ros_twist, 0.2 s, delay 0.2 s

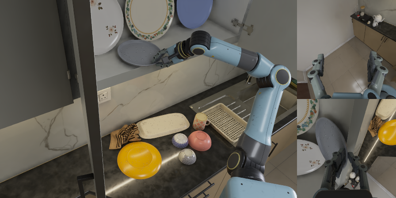R 405 -559 663, 64 -35 -68, -59 33 -73, 7. L 248 496 692, 80 24 -55, 13 -96 -23, 104. Camera 332 326 1228, 8 -75 -66, -98 -17 7

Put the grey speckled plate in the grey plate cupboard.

right_twist: {linear: {x: 0.026, y: -0.023, z: 0.007}, angular: {x: 0.10, y: 0.23, z: 0.00}}
right_gripper: {position: 0.000}
left_twist: {linear: {x: 0.000, y: 0.000, z: 0.000}, angular: {x: 0.00, y: 0.00, z: 0.00}}
left_gripper: {position: 0.104}
